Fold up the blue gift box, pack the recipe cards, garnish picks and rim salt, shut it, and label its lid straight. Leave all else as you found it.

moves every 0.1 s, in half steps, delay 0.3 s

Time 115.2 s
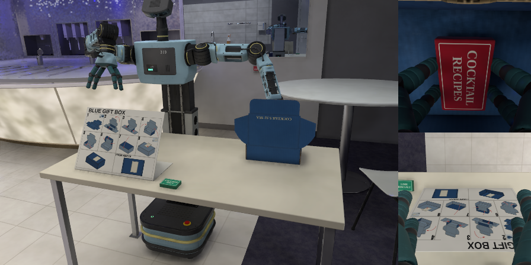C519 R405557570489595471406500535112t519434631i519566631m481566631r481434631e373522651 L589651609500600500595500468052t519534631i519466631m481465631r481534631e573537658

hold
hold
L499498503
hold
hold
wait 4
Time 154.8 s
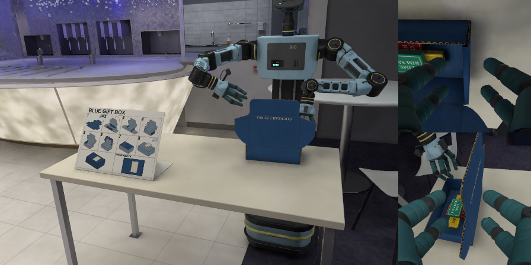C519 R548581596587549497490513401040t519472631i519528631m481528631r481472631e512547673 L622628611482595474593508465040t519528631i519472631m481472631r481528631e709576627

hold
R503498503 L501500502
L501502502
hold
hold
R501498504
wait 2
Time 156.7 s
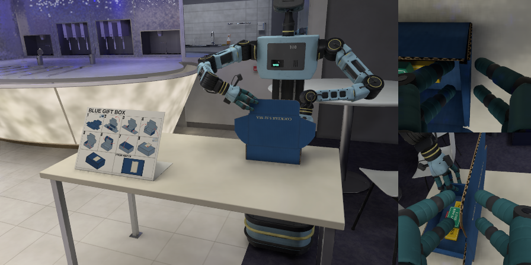C519 R560587596587549497489513401019t519483631i519518631m481520631r481480631e513552674 L620640607482595474593508464020t519518631i519482631m481482631r481518631e706580628

Rt500505500i500495500m500496500r500504500 Lt500497500i500505500m500505500r500495500
R501498504496500501500t500505500i500495500m500496500r500504500 Lt500501500i500505500m500505500r500501500
R503498507491500504500t500505500i500495500m500502500r500499500 Li500501500m500503500r500501500
R506500517468500510500t500505500i500495500 Lt500491497i500512495m500511495r500487495
R511502528445500519500t500504498i500493497m500494498r500506498 Lt500482492i500523487m500523487r500475487
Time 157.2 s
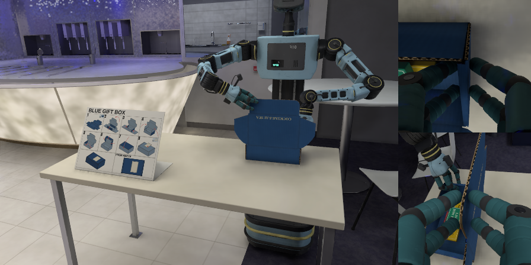C519 R560587596587549496489513401005t519491631i519511631m481515631r481486631e513552674 L620640607482595474593508464008t519512631i519488631m481488631r481513631e706580628

R511506534428500525500t500512493i500481490m500480492r500519492 Lt500477488i500531480m500530480r500467480
R513508538423500528500t500518488i500471481m500470484r500530484e455498595 Lm500530480
R512514536421498528500t500519488i500468478m500473484r500529483 Lt500480489i500530480r500470481
R510518532419498529500m500481488
R509524529419498529500t499517490i500469479m500483489
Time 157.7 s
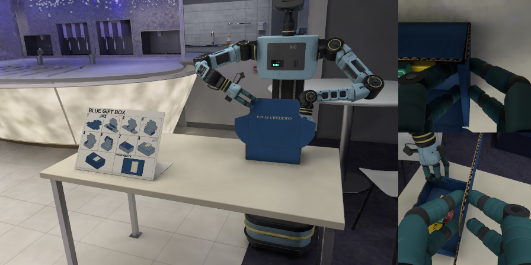C519 R562588599581554480489480403000t519495630i519509631m481505627r481490630e506552684 L620640607482595474593508464003t519510630i519491631m481491631r481511630e706580628

R508530527419498529500
R507534523420500531500
R505538519420500531500
R506540515419500529500
R506540510419498529500m500480488r500525484
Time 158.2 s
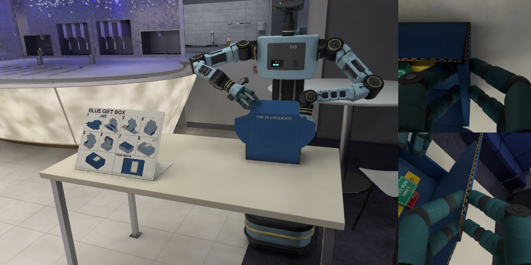C519 R564591605571548449499428431000t519496629i519509631m481504627r481491629e500553703 L620640607482595474593508464003t519510630i519491631m481491631r481511630e706580628

R505542507420500531500
R503542503420500531500
R499542498420502531500e597646557
R493542494419504529500e622646545 L501498502
R490542491419504529500e636634525
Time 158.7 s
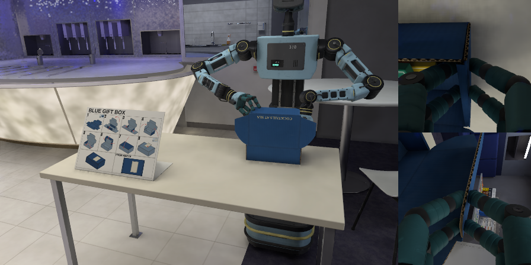C519 R565598607564521426519403489000t519496629i519509630m481504627r481492629e506570718 L620640607482595474593508464003t519510630i519490631m481492630r481511630e706580628

R489540489421506528500e644616500
R491534488432506524500e628588483
R494526490449504518500e603562473
R496518495469504510500
R497512499485502506500
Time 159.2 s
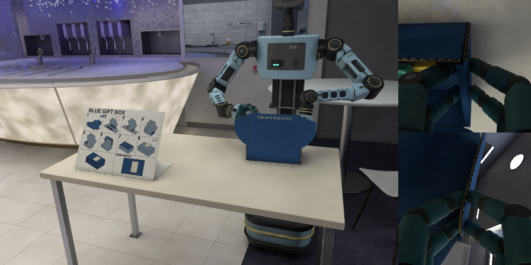C519 R564604605562492422536415538000t519496629i519509630m481504627r481491629e526593724 L620640607482595474593508465003t519510630i519490631m481491630r481511630e706580628

hold
hold
hold
R499494509527502492500t500513493i500475486m500485491r500520489 Lt500486493i500524486m500523486r500476487
R501484515553502482500t500504498i500491496m500495497r500507497 Lt500495498i500509496m500508496r500491496
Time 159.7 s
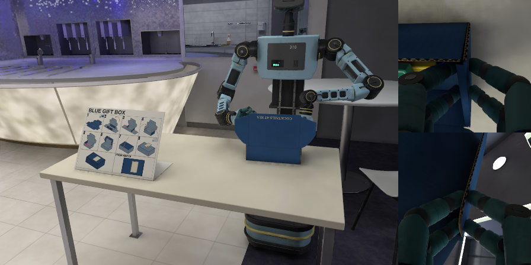C519 R564606604562481424542426553000t519496630i519509630m481504627r481492629e540601720 L620640607482595474593508464003t519510630i519490631m481491630r481511630e706580628

R503476518574502474500t500499500i500501500m500501500r500499500e391430535 Lt500501500i500499500m500499500r500501500
R505470518579500472500t500497500i500503500m500503500r500497500e366402515 Lt500503500i500497500m500497500r500503500
R504468516579500472500t500496500i500505500m500504500r500495500e356376487 L501496502t500505500i500496500m500496500r500505500
R502466512579500472500t500480500i500517500m500520502r500481500 L501488504t500518501i500483500m500482500r500517500
R491466510575500473500t500480501i500521500m500527503r500482501 L508464510m500483500r500517500
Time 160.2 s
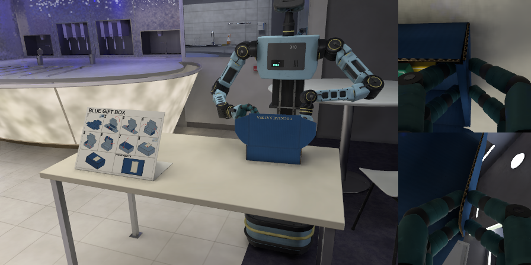C519 R564603605561498421534410529000t519494630i519511631m481507628r481490630e531596724 L620640607482595474593508464007t519511630i519488631m481489631r481512631e706580628

R478464509570502475500i500521499m500521503r500487501 L516438513499502503500t500511501i500488500m500487500r500511500
R454464509557502480500i500509499m500508501 L531426497498516505500t500503500
R438464511544500485500i500499500 L543428473495532510500
R435470510523490500500t500499500m500497500 L551434444493550516500
R442478505504478511500 L552440429493562520500
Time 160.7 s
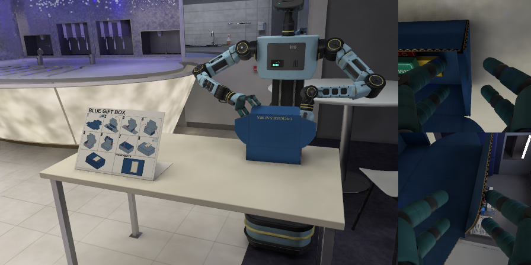C519 R563597607563528428515404477042t519474631i519532631m481530631r481473631e505569719 L622633609481595474593509463039t519528631i519472631m481473631r481529631e708578627

R454488503486466525500i500497500e499498481 L545442423492568523500
R463496499472458534500 L535444424492570524500
R470500499466454539500i500499500 L525442426490568525500
R471502498463452542500 L518444429490568525500
R471502498463452542500 L512444431489568526500
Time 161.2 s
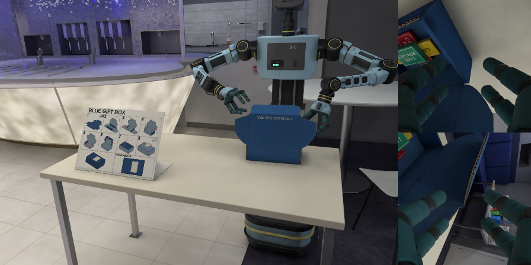C519 R551592609570538439524408470040t519472631i519529631m481528631r481472631e502561718 L631620597461590482570516430040t519528631i519472631m481472631r481528631e724562629

R473502497463450542500 L505444434489570526500
R474504499465450542500 L493444436490570525500
R478506498465452542500 L480444441490570525500
R478508498463452542500 L474450454491560521500
R480510497463452542500 L474460467492548518500
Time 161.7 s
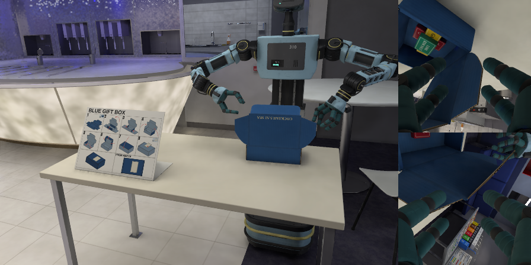C519 R544593608576546454555417509040t519472631i519528631m481528631r481472631e503564711 L633608582441581501524519405040t519528631i519472631m481472631r481528631e726556630

R481510496463452542500 L485474482495528510500
R484512498463452542500
R486512497463452542500e503492464 L498496501498504501500
R486514497463452542500
R488514496465452542500 L501500502
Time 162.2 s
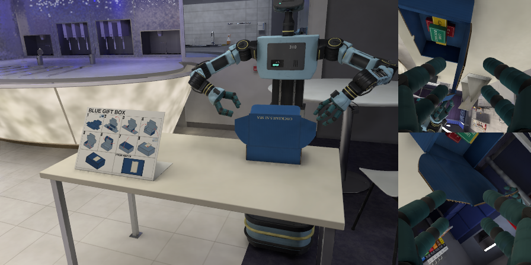C519 R540596607575558467566444551040t519472631i519528631m481528631r481472631e504565703 L629600574435573520486515402040t519528631i519472631m481472631r481528631e715560621

R488514496466454541500
R490508497477468528500
R496504500487484516500
hold
hold
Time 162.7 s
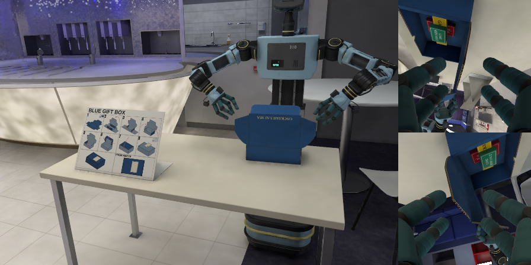C519 R536599606565572475552483584040t519472631i519528631m481528631r481472631e505564697 L629599574435573520485514402040t519528631i519472631m481472631r481528631e715560621

hold
R501498502500500500500
R509508495500498500500t500505500i500495500m500496500r500505500 L492510507500498500500t500495500i500505500m500505500r500495500
R526528484500494500500 L475530514500496500500
R539546472500492500500t500505500 L463548521500494500500t500495500i500505500
R547556467498490501500t500505500i500496500m500496500r500505500 L457554521498492501500t500495500i500505500m500505500r500495500
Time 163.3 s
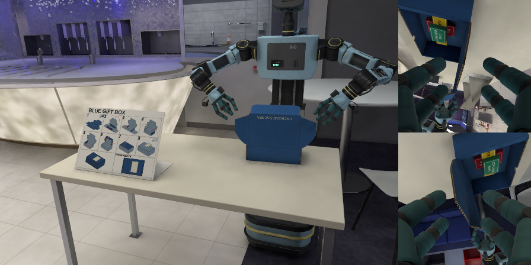C519 R536600606563573475550486585040t519472631i519528631m481528631r481472631e505563697 L629599574435573520485514402040t519528631i519472631m481472631r481528631e715560621

R540546472t500505500i500496500m500496500r500505500 L464544518t500495500i500505500m500505500r500496500
R526528484499496503500t500505500i500496500 L479526512498496501500t500495500i500505500m500505500r500496500
Rt500505500i500496500m500496500r500505500 Lt500495500i500505500m500505500r500496500
Rt500505500i500496500m500496500r500505500 Lt500495500i500505500m500505500r500496500
Rt500505500i500496500 Lt500495500i500505500m500505500r500496500
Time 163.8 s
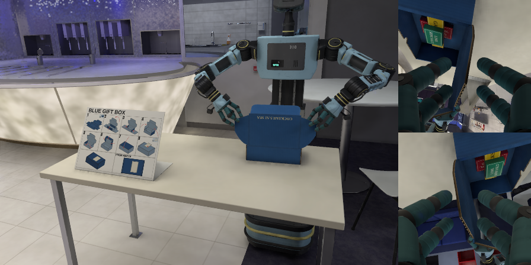C519 R544609600565573478545486588025t519481631i519521631m481522631r481480631e510568689 L621609577434573518489514402024t519519631i519479631m481479631r481521631e712565621

Rt500505500i500496500m500496500r500505500 Lt500495500i500505500m500505500r500496500
Rt500505500i500496500r500505500 Lt500495500i500505500m500505500r500496500
Rt500505500i500496500m500496500 Lt500501500i500505500m500505500r500496500
Rt500505500i500499500r500505500 L500498504500498500500t500501500i500505500m500499500r500496500
R501500504499502498500t500499500i500502500m500496500r500505500 L500500506498494501500i500505500m500499500r500496501e507492502
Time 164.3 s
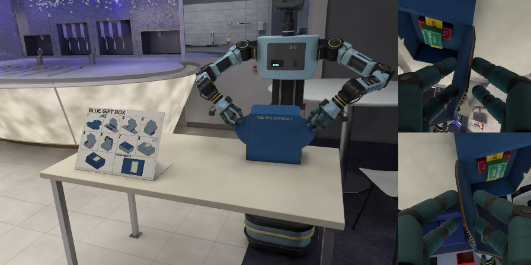C519 R544610600564573479545486588013t519487631i519516631m481517630r481485631e510568689 L621609577434573517490514401012t519513631i519485631m481486631r481517631e712565621

R504500509497510499500m500501500 L502500512496486501500i500505500r500496501
R506500515494520500500r500505500 L505500518493476503500i500505500r500495500
R509500522491532504500t500506498i500494498m500495498r500505498 L505502524491468504500r500494500
R512500525489538504500t500514494i500482493m500482493r500515492 L504500528489462504500t500498499i500502499m500502499r500498499
R515502528488540502500t500521490i500472486m500471486r500524484 L503500531489460504500t500491497i500510495m500513495r500489495
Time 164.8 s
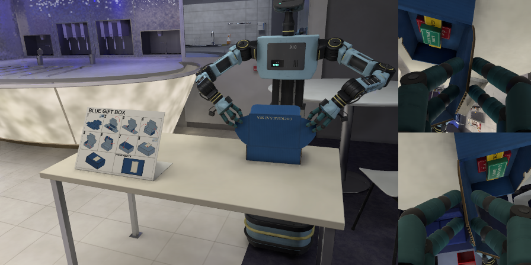C519 R544610600564573477546486588010t519489631i519515631m481515631r481492631e510568690 L621609577433573514493513401005t519514632i519492631m481486631r481511631e714564622

R515502528486544503500t500520489i500474485m500469483r500523484 L502500533487456505500t500484493i500520488m500523489r500480488
R519502527486546503500i500479488m500471483 L498502535487454505500t500478488i500527480m500530482r500473481
R522504528486550503500 L495504538489450504500t500479489i500526481r500476483
R525504527487554501500 L491504538490446506500i500525482m500527484
R529506525489556500500 L488504537490444508500t500481490
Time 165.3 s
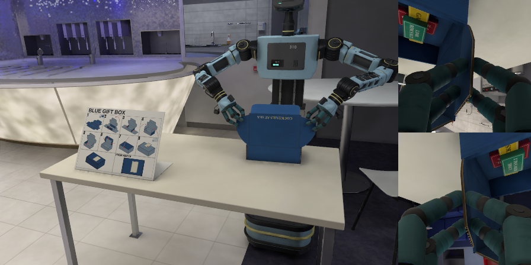C519 R546610604553572456568495573000t519493630i519507628m481512630r481499628e505568704 L622610582431572490520505402000t519512631i519497630m481489630r481504629e724560628

R533506524489558498500 L484504536490442508500
R535506519489560498500 L481506533491440510500
R536508516487560499500 L477506530491440510500m500524486
R535508512486562497500t500517491i500479487m500475485 L477506528489438511500
R533508509486562497500 L476506526488438509500
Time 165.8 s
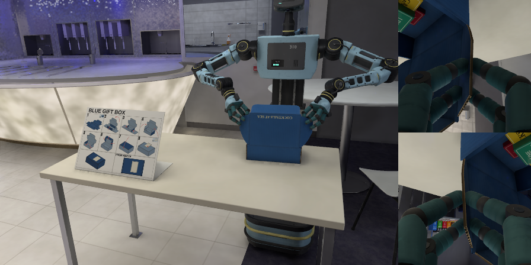C519 R551611610530568433591501542000t519494630i519507628m481511630r481498628e504566716 L621611589439568459555498417000t519511630i519498629m481492629r481505629e727563634

R534506506486562497500 L473506525491438510500
R534508504487562499500e585594480 L473506525491442510500
R534508506487560499500e592588477 L476510526489444511500m500521487r500472482
R533512509480554499500t499515492i500477486m500477486r500525483e591576486 L479514529482450514500
R534520515472546500500e584562506 L483522534473458515500
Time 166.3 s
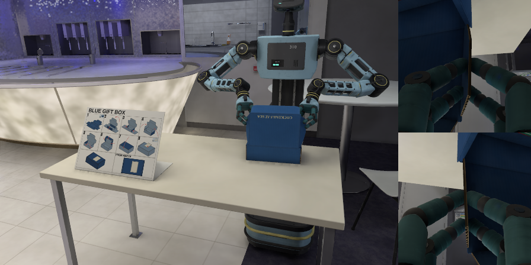C519 R557612612499561421600501499000t519495629i519508628m481509629r481496629e513581718 L617612594459561432586499448000t519510630i519497630m481493629r481506630e716582638

R528526522465534505500e565542524 L490528536467470515500
R523530527461522509500e543524535 L497534536463482514500
R518534530460510513500 L504538533461494511500
R513538529461500515500 L508542531461502509500
R511540528462494517500 L511542528459508505500
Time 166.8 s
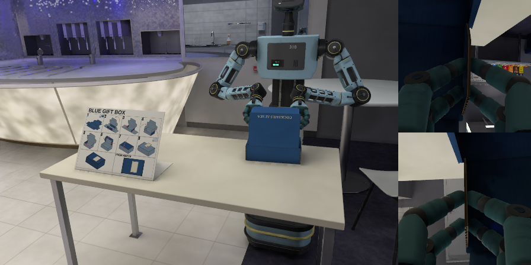C519 R562615614469549418593496463000t519495629i519508628m481509629r481496629e530596718 L614615599481546414598505481000t519510629i519497630m481494629r481507630e701596647

R507540525462490519500 L511544524458512503500
R507540523466488522500 L510542520462514502500t500483491r500471480
R503540520468486523500 L511540517465514498500
R502532516476488520500i500476485m500478487r500527481 L509532512473510497500
R502520510485490512500 L505522507484506498500
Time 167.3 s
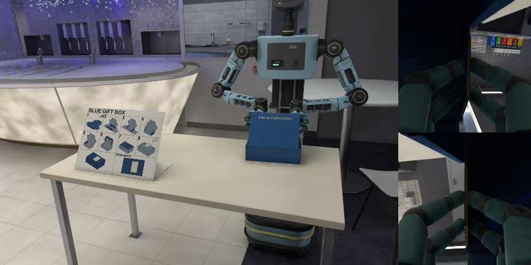C519 R564621620464520409592492462000t519495629i519508628m481508629r481495629e533597726 L616621605478518404598507479000t519510629i519497630m481494629r481507630e702597652

hold
R503504503
R504502500500500504500
Lt499483492m500520488
hold
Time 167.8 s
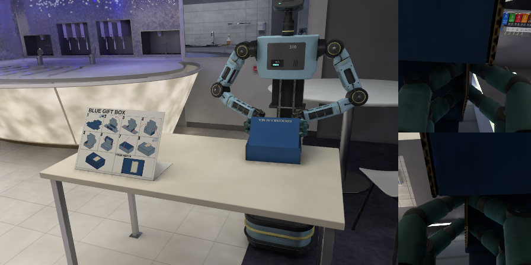C519 R564627623470501405595496470000t519495629i519508628m481508629r481495629e532596726 L617626607472501404596504472000t519509629i519497630m481494629r481507630e703597652

Rt500514493m500479488 Lt500487494i500521487m500515492r500477486
Lt500496498i500508496m500505497r500492496
Lt500501500i500499500m500499500r500501500
Lt500503500i500497500m500497500r500503500
Lt500505500i500495500m500495500r500504500
Rr500528480 Lt500511500i500484500m500488501r500511500
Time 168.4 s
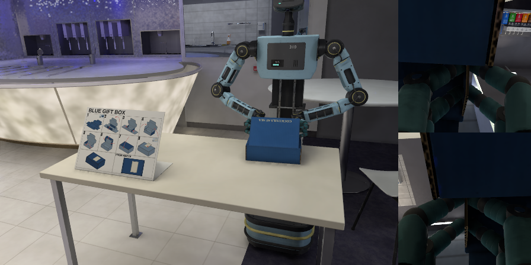C519 R564627623470501405595496470000t519495629i519508628m481508629r481495629e532596726 L617626607472501404596504472000t519510630i519496630m481493629r481507630e703597653

Rr500529479 Lt500512501r500512500
L502502499499500498500t500511501i500489501m500491502r500512500
L503500501t500501501m500495501r500505500
Lt500497500r500500501
Lr500498500
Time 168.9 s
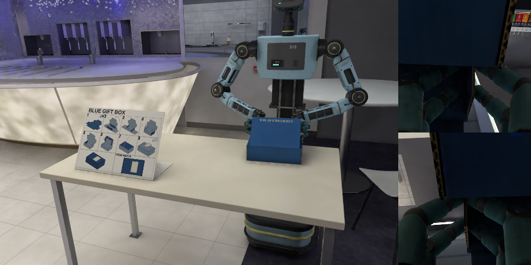C519 R564627623470501405595497470000t519495630i519507628m481509630r481496629e532596726 L617627607472501404596503472024t519523631i519482630m481483630r481520631e703597652

Lr500498500
hold
L503500507501498502500
L505500518501496504500
L511498539502492506500
L522498552503490507500e503506520
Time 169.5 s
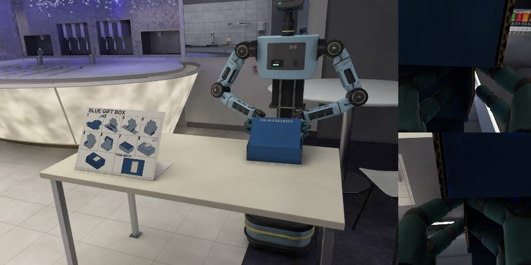C519 R564627623470501405595497470000t519495630i519507628m481509630r481496629e532596726 L617627607472501404596503472026t519521631i519479631m481479631r481522631e703597653

L558498529501496502500
L591500493500506496500
L600496459508516493500
L584490444521520492500
Rt499513493i500475484m500476486 L553482437538524492500m500510498
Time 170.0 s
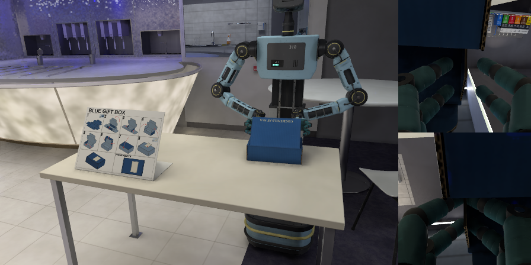C519 R564627623470501405595497470000t519494630i519508628m481510630r481497629e532596726 L623627613475502403597505475026t519521631i519479631m481479631r481522631e704598655

R493500503 L527476436553526493500m500523497
L505472440562530493500m500512498
L497472441566532494500m500503499
L493470443567532496500
Rt500512494i500474483m500474485r500526480 L493470443566532494500m500499500
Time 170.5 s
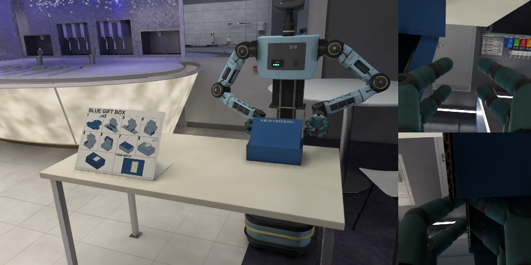C519 R564627623470501405595497470000t518496629i519509628m481511630r481498628e532596726 L636625601460526412592507461026t519521631i519479631m481478631r481522631e724579647

L489468444566530494500
L484464446565524492500
L474462448562512483500
L463462454559502471500e439500425
L455464462557496459500e409514409
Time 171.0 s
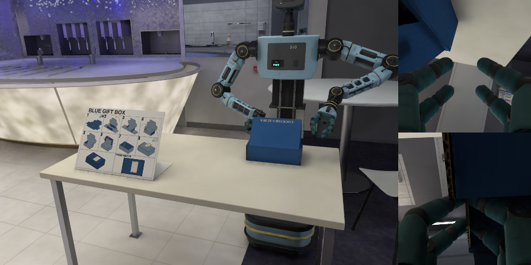C519 R564627623470501405595497470000t519495630i519509628m481511630r481498628e532596726 L635621590447564444583525450026t519521631i519479631m481479631r481522631e732558638

L452466469557492452500
L450466470558490450500
L451468472554490451500
L461474481539494463500
L478484493522496479500
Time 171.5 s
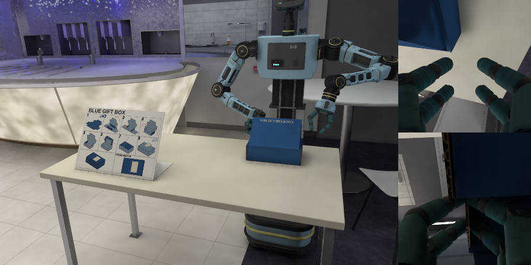C519 R564627623470501405595497470000t519495630i519508628m481511630r481498628e532596726 L628615580465591477589524462026t519521631i519479631m481479631r481521631e720557623

L492494501
hold
hold
hold
hold
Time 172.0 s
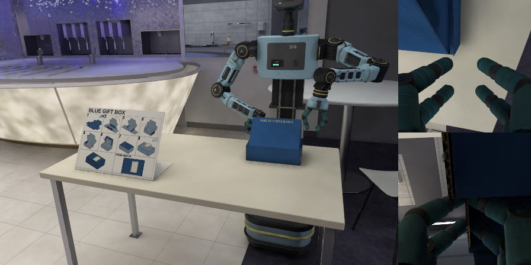C519 R564627623470501405595497470000t519495630i519508628m481511630r481498628e532596726 L622611578484599498594514470026t519521631i519479631m481479631r481521631e700557612

hold
Rt500511494 L499498503
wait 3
L464488529500502496500
L428478553501502491500
L400470573501504487500
L393468578501504487500e394492476
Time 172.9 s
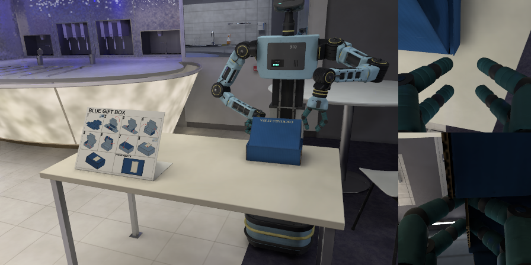C519 R564627623470501405595497470000t519495630i519508628m481510630r481498628e532596726 L622611578485599497594514470026t519521631i519479631m481479631r481521631e700557612

L392466580501504487500
L393468580502502489500
L396472576502502489500
L405484571502502489500
L432516552
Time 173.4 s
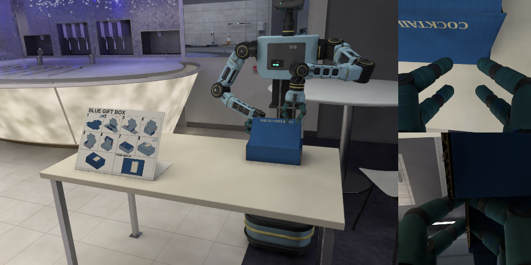C519 R564627623470501405595497470000t519495630i519508628m481510630r481497628e532596726 L602605592494600499595506468026t519521631i519479631m481479631r481521631e682557607

L462546530500502496500
Rt499511495i500474482 L486560514
L498554507
L501534504
L503518503
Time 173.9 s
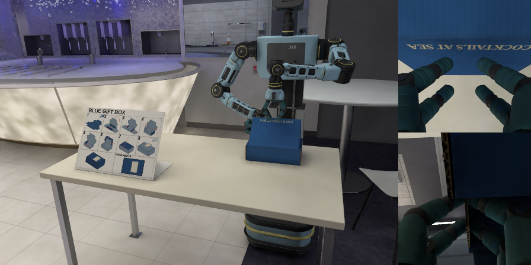C519 R564627623470501405595497470000t519495630i519508628m481510630r481497628e532596726 L586608604501600500594499467026t519521631i519479631m481479631r481521631e662558609

hold
Li500498500
Lt500500501i500498501
Li500497501
Rt500506498i500486493m500487494r500514492 Lt500501501
Rt500501500i500501500m500501500r500501500
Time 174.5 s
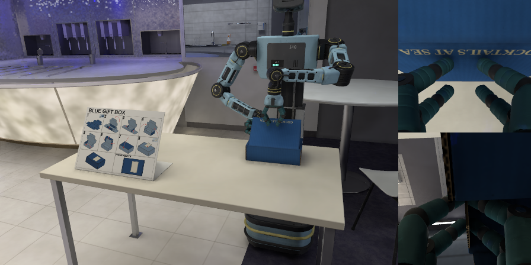C519 R564627623470501405595497470000t518495630i519508628m481510630r481497628e532596726 L586612604500600500594500467024t519520631i519480630m481479631r481521631e662559610

Rt500498500i500502500m500502500r500498500 Li500497502
Rt500496500i500504500m500504500r500496500
Rt500486500i500511501m500510500r500487501 Lt500502501
Rt500486500i500515501m500513500r500484501 Lt500501500
Ri500510502m500507501r500487502 Li500497501
Rt500496501i500502502m500502501 Lt500499499
R504500505
R506500510499502498500i500498501
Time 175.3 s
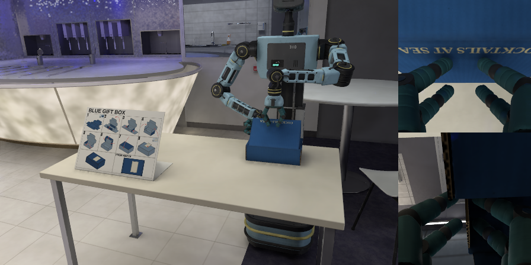C519 R564627623470501405595498470019t519483631i519518629m481519630r481487630e532596726 L586613604500600500594500467026t518522632i519479631m481479631r481521631e662560610

R517500528499506496500
R530500551498512494500r500499500
R540502564497504503500
R540502564501482519500
R533504558502460533500
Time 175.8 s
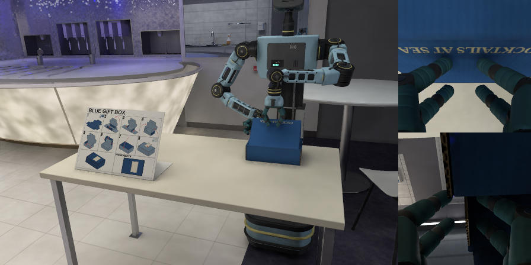C519 R565627624469501405595497469026t519479631i519521631m481521631r481480631e533597727 L586613604500600500594500467025t518521631i519479631m481479631r481521631e662560610

R529504553505446541500 Li500498500
R529502549504442544500 Li500499500
R536496544503442542500 L501504504
R555482532502446533500 L502510506i500499500
R582460518502452521500 L503518507
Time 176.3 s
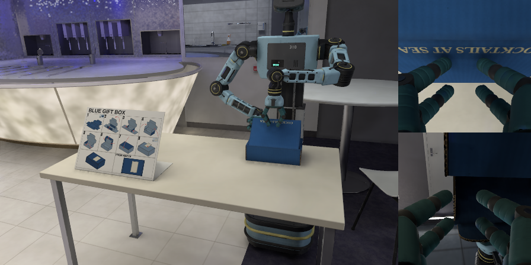C519 R572627637483498401598510483026t519479631i519521631m481521631r481479631e529593733 L586613604500600500594500467026t518521631i519478632m481479631r481521631e662560610

R602446504500458511500 L504524509
R610438490500462504500 L505526509
R593452475498470501500 L505522509
R566480460 L504514505
R536504454 Li500499500
